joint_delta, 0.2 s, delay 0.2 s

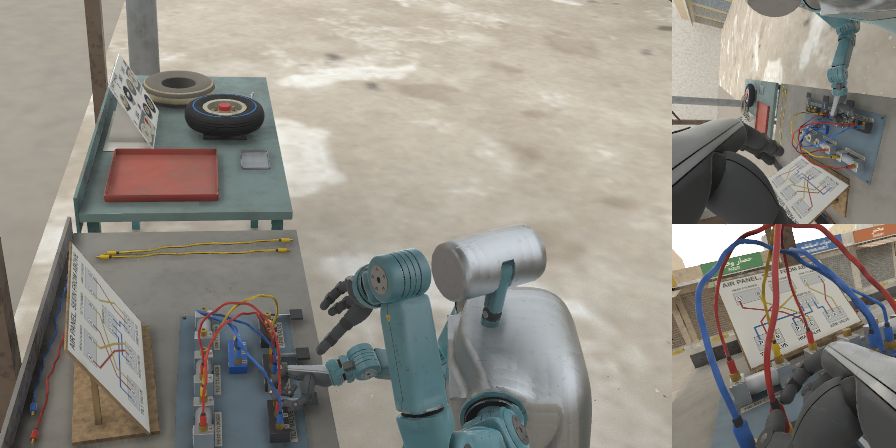R joints 13 18 -30 124 -4 -48 87, 509 -53 907, 44 76 -48, 89 -43 14, 5, tips 22 34 106, 20 61 108, 7 45 63. L joints 149 54 -70 83 125 -102 -49, 388 277 1392, 58 5 -81, 0 100 6, 96, tips 15 12 123, 21 -106 124, 4 -106 125. Torso joints 264. Base. Camera 314 1288 2153, 6 -87 -49, -99 -11 7

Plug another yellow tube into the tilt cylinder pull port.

R586531517623534180465509t495493501i498506500m500499510 L499501500501500501500500 B500500500
